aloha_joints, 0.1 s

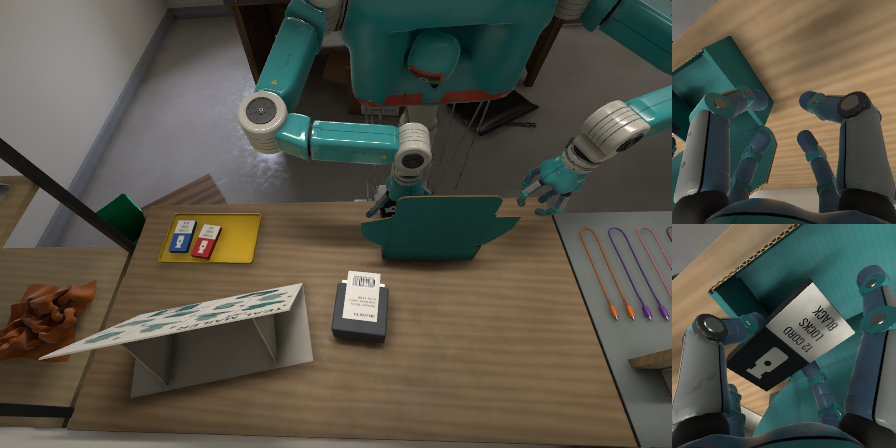R joints 70 37 -76 109 75 -86 74, 379 -101 120, -1 0 -100, 98 19 -1, 46, tips 0 -29 123, 76 0 121, 0 29 123, -81 0 120. L joints 60 57 -59 115 84 -81 -8, 407 186 172, 0 -21 -98, -26 94 -20, 40, tips 0 26 123, 27 0 123, 0 -27 123, -27 0 123. Torso joints 508. Base. Camera 839 -212 810, -52 -6 -85, 0 100 -7
[1.044, 0.987, -1.030, 1.998, 1.464, -1.420, -0.141, 0.32, 0.000, 0.026, 0.123, 0.027, 0.000, 0.123, 0.000, -0.027, 0.123, -0.027, 0.000, 0.123, 1.216, 0.644, -1.319, 1.899, 1.314, -1.497, 1.295, 0.36, 0.000, -0.029, 0.123, 0.076, 0.000, 0.121, 0.000, 0.029, 0.123, -0.081, 0.000, 0.120, 0.508, 0.000, 0.000, 0.000]

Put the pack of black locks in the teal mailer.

[1.044, 0.987, -1.030, 1.998, 1.465, -1.420, -0.141, 0.32, 0.000, 0.027, 0.123, 0.027, 0.000, 0.123, 0.000, -0.027, 0.123, -0.026, 0.000, 0.123, 1.230, 0.503, -1.314, 1.777, 1.295, -1.515, 1.457, 0.25, 0.000, -0.011, 0.116, 0.076, 0.000, 0.121, 0.000, 0.006, 0.112, -0.085, 0.000, 0.117, 0.508, 0.000, 0.000, 0.000]
